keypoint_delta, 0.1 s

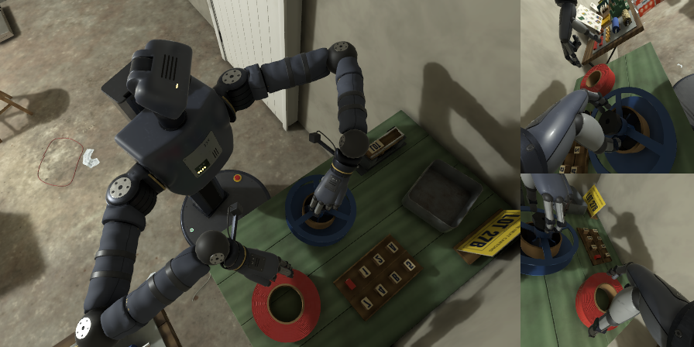R -56 847 112, 0 100 0, 97 0 -26, 96, tips 15 -12 123, 23 106 124, 6 106 125, -10 40 67, -21 39 60. L 107 887 306, 0 100 0, 55 0 84, 59, tips 14 -9 125, 24 -83 125, 6 -84 125, -10 -40 66, -22 -39 59. Base. Camera 1046, -8 91 41, 100 9 0

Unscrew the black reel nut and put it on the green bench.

R501500500t500500500i500500500r500500500l501500500 L501500500498500495500501504t500497500i500504500m500504500r500500500l500500500 B500500500
